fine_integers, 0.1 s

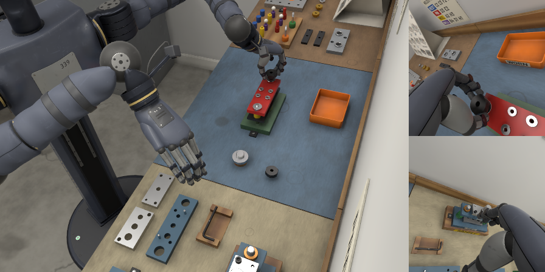R 573 37 313, 0 0 -100, 100 0 0, 96, tips 15 -12 123, 21 106 124, 4 106 125, -13 107 122, -28 104 102. L 391 535 117, 1 0 -100, -26 -96 0, 30, tips 16 -25 124, 24 -69 125, 6 -70 125, -10 -43 56, -22 -42 51. Camera 1002 -218 915, -54 40 -74, 68 73 -10
57298,3669,31256,22209,22211,4,9600,1493,-1202,12307,2112,10563,12425,394,10632,12533,-1256,10667,12163,-2816,10435,10224,39119,53498,11729,-31115,4166,-139,2984,1577,-2493,12416,2440,-6945,12519,559,-7009,12468,-1037,-4299,5578,-2187,-4156,5084

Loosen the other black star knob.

57307,3699,31226,22212,22218,6,9600,1492,-1200,12307,2112,10562,12425,393,10631,12533,-1256,10666,12164,-2816,10434,10224,39106,53575,11707,-31255,-3356,1,1483,1806,-4347,11914,2286,-5986,12286,544,-6174,12194,-1061,-4267,5584,-2136,-4132,5117
